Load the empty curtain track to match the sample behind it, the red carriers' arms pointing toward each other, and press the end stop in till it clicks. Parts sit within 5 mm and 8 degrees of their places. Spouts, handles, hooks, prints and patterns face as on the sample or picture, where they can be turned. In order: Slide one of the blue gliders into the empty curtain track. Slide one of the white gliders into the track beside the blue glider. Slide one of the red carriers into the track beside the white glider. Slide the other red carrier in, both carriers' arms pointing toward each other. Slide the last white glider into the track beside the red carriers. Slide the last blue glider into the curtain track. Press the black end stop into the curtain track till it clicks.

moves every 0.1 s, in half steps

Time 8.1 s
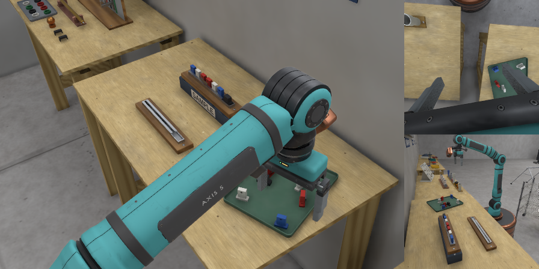C540 R529659388500600500424500565110

R498498498
B502503500
B506512500
B511525500
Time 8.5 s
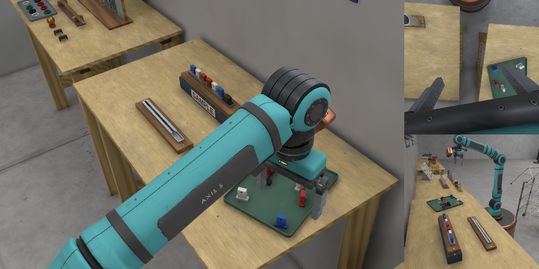C540 R528659390500600500424500565110

B517538500
B522549500
B526556500
B528561500
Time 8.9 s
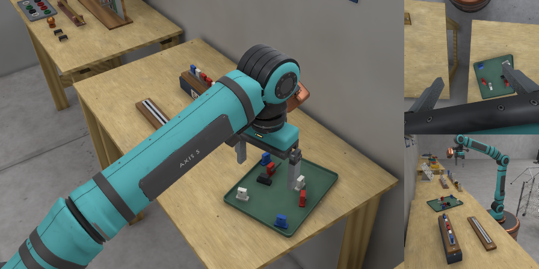C540 R518659410500600500424500565110

B528562501
B527561501
B525556500
B522548500
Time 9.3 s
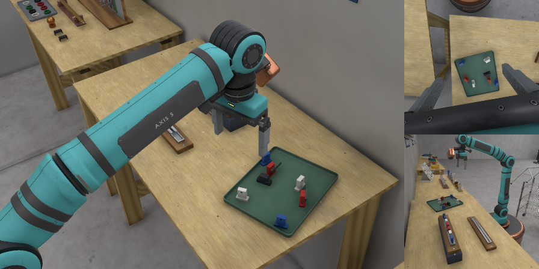C540 R507659434500600500424500565110

B518538500
B512526500
B506513500
hold
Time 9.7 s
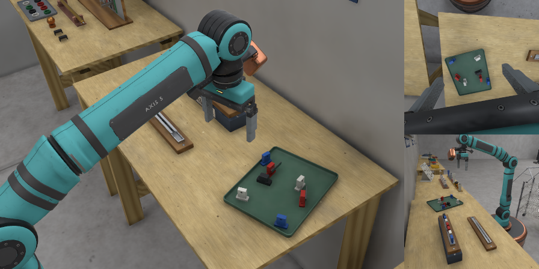C540 R503659443500600500424500565110

hold
hold
hold
hold
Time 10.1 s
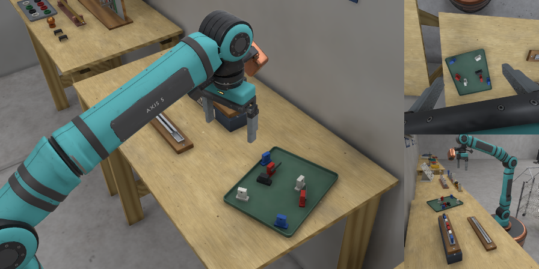C540 R503659442500600500424500565110

hold
R503512510500502500481
R511528523500504500461
R523552545500506500500
R531570560500508500460
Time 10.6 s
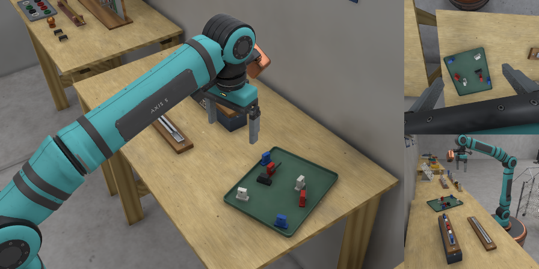C540 R505664446500600500425500567110

R535584572500510500500
R538590575502512500500
R538594577502510500460
R540592577502510498460
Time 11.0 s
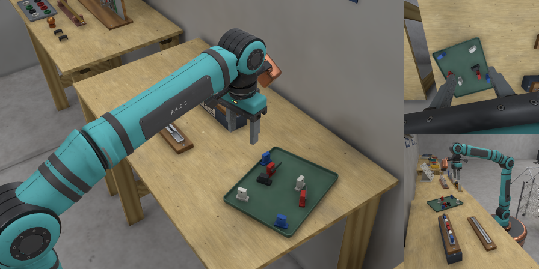C540 R512679459499600500430500571053

R540594579500510498500
R540592579500512498500
R540592579500512500500
R540594579502510500500
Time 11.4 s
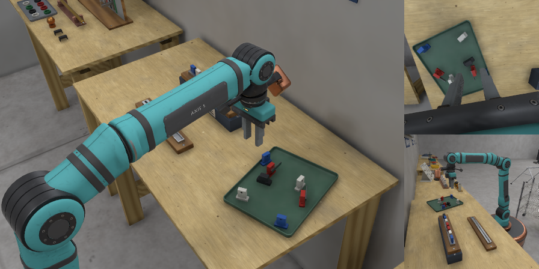C540 R519696473500600499435500576032

R540594579502510500500
R538594577502510500500
R534588568500512500500
R529580558500510500500
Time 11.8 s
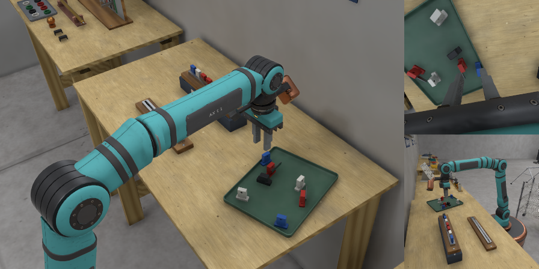C540 R526712486499600500440500580032

R520562541500508498500
R512544525502506498500
R503522510
hold
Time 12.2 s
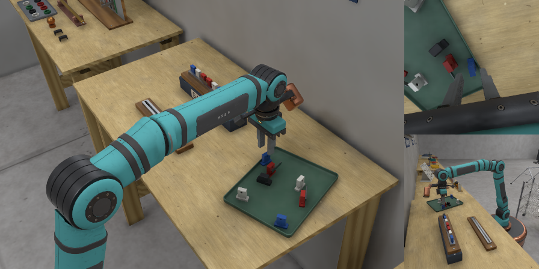C540 R529722492500600500443500582032

hold
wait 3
R498494498
hold
hold
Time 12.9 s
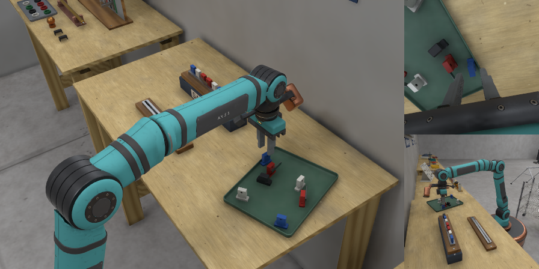C540 R529722492500600500443500582032

hold
hold
R500518500
R500536500
R500546500
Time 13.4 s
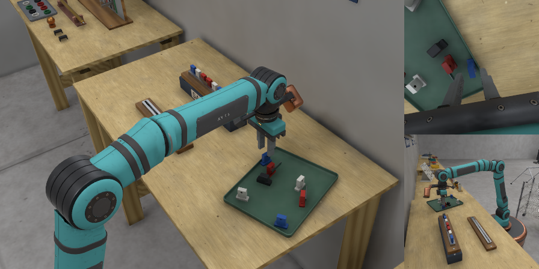C540 R529724492500600500443500582032

R498538498
R498520498
hold
hold
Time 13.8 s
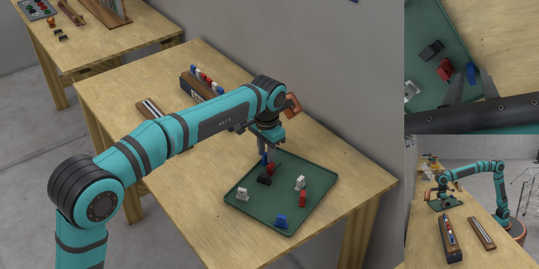C540 R529729492500600500443500582032

R498498498500502500468
hold
hold
hold
